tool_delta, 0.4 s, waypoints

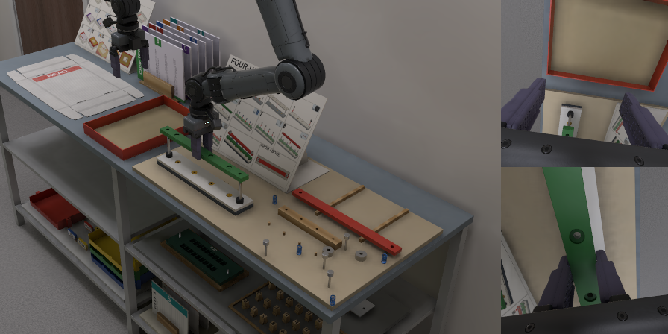R -120 1015 1707, 0 100 0, -74 0 -68, 30. L -357 880 1984, 0 100 0, 74 0 67, 94. Base. Camera 1145, 1 53 85, 100 -2 0

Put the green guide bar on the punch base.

R500500503500500500470 L500500500 B500500500
